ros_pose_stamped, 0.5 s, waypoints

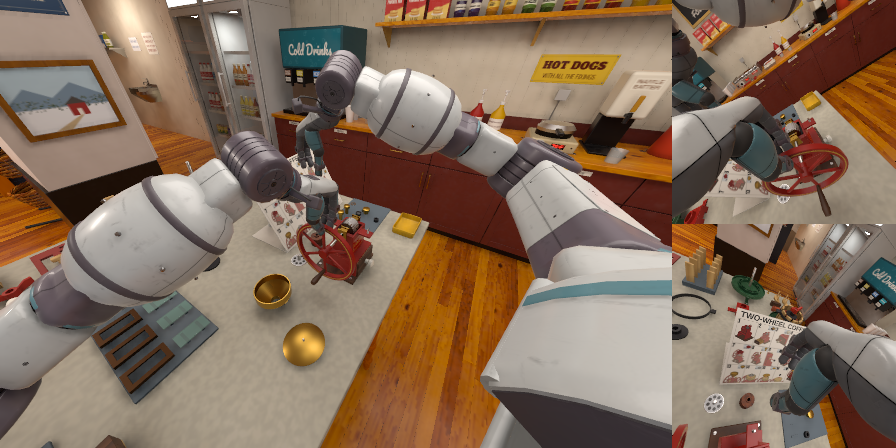R 721 -424 334, 0 0 -100, 98 -18 0, 56, tips 21 20 153, 34 96 155, 9 96 154. L 550 -329 261, 6 -14 -99, -32 93 -15, 6, tips 21 -41 153, 32 -67 154, 9 -68 154. Base. Head -41 37. Camera 196 -58 602, 60 -52 -61, -66 -75 0
right_pose: {position: {x: 0.7208, y: -0.4239, z: 0.3341}, orientation: {x: -0.768, y: -0.641, z: 0.002, w: 0.001}}
right_gripper: {position: 0.0555}
right_thumb: {thumb_x: 0.0212, thumb_y: 0.0201, thumb_z: 0.1534}
right_index: {index_x: 0.0336, index_y: 0.0958, index_z: 0.1546}
right_middle: {middle_x: 0.0090, middle_y: 0.0962, middle_z: 0.1543}
left_pose: {position: {x: 0.5503, y: -0.3292, z: 0.2614}, orientation: {x: -0.164, y: 0.983, z: -0.075, w: 0.017}}
left_gripper: {position: 0.0061}
left_thumb: {thumb_x: 0.0210, thumb_y: -0.0407, thumb_z: 0.1532}
left_index: {index_x: 0.0319, index_y: -0.0666, index_z: 0.1538}
left_middle: {middle_x: 0.0093, middle_y: -0.0680, middle_z: 0.1540}
base: {forward: 0.0000, left: 0.0000, turn_left: 0.000}
head: {pan: -0.719, tilt: 0.651}

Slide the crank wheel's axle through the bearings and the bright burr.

right_pose: {position: {x: 0.7202, y: -0.4235, z: 0.3349}, orientation: {x: -0.768, y: -0.641, z: 0.001, w: 0.000}}
right_gripper: {position: 0.0556}
right_thumb: {thumb_x: 0.0213, thumb_y: 0.0201, thumb_z: 0.1535}
right_index: {index_x: 0.0336, index_y: 0.0957, index_z: 0.1548}
right_middle: {middle_x: 0.0090, middle_y: 0.0964, middle_z: 0.1544}
left_pose: {position: {x: 0.5534, y: -0.3420, z: 0.2643}, orientation: {x: -0.164, y: 0.983, z: -0.076, w: 0.018}}
left_gripper: {position: 0.0000}
left_thumb: {thumb_x: 0.0243, thumb_y: -0.0736, thumb_z: 0.1401}
left_index: {index_x: 0.0293, index_y: -0.0499, index_z: 0.1458}
left_middle: {middle_x: 0.0077, middle_y: -0.0549, middle_z: 0.1470}
base: {forward: 0.0001, left: 0.0001, turn_left: 0.000}
